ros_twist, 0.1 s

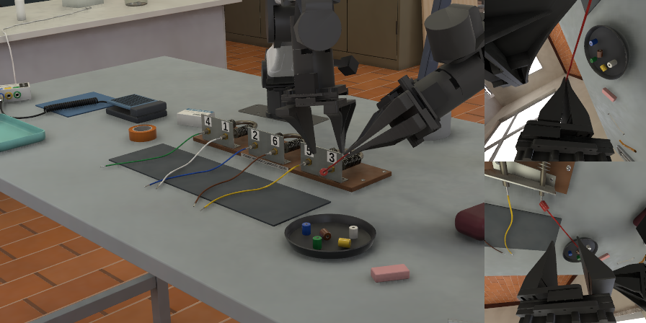R 387 65 911, 12 17 -98, -38 92 11, 40. L 455 158 941, 85 -35 -39, -11 61 -79, 1. Camera 1302 758 1293, -68 -65 -33, -68 73 -4

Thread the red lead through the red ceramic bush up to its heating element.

right_twist: {linear: {x: 0.000, y: 0.000, z: 0.000}, angular: {x: 0.00, y: 0.00, z: 0.00}}
right_gripper: {position: 0.040}
left_twist: {linear: {x: 0.000, y: 0.000, z: 0.000}, angular: {x: 0.00, y: 0.00, z: 0.00}}
left_gripper: {position: 0.000}
